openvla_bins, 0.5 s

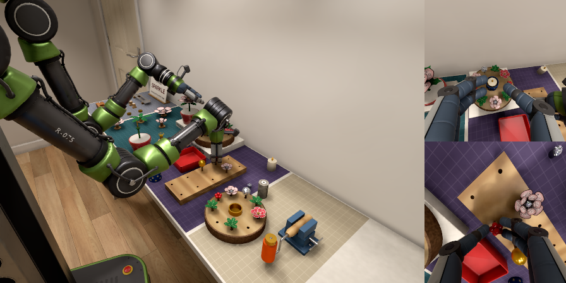R 15 64 967, 1 86 50, 4 50 -86, 17, tips 0 -18 145, 12 16 147, -12 17 147. L -56 -175 1028, 71 40 58, 39 46 -80, 26, tips 0 22 146, 12 -21 147, -12 -21 146. Base. Camera 597, -1 -86 -50

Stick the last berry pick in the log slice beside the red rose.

128 100 111 128 128 128 4 128 128 128 128 128 128 128 128 128 128 128 128 128 128 128 54 128 128 128 128 128 128 128 128 128 128 128 128
